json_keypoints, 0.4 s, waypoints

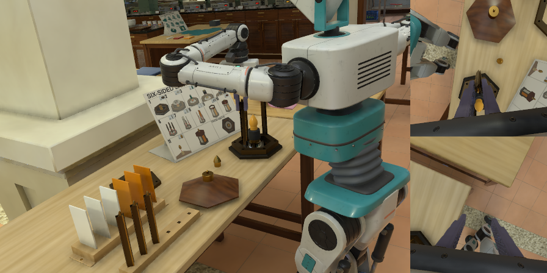R 330 -359 972, 0 0 -100, -85 -53 0, 62. L 373 91 1047, 0 2 -100, 81 59 1, 16. Base. Camera -614 1001 1502, 74 -55 -38, -63 -77 -11
{"right": {"points": [330.6, -358.9, 1092.4, 364.9, -337.8, 972.2, 295.7, -381.1, 972.6]}, "left": {"points": [372.9, 89.3, 1167.0, 387.4, 102.0, 1047.1, 358.0, 80.5, 1046.9]}, "base": [0.0, 0.0, 0.000]}

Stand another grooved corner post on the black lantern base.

{"right": {"points": [330.6, -359.3, 1092.6, 364.9, -338.0, 972.5, 295.7, -381.2, 972.8]}, "left": {"points": [373.6, -47.7, 1155.2, 380.8, -41.1, 1035.2, 365.4, -54.4, 1035.3]}, "base": [0.2, 0.0, 0.000]}
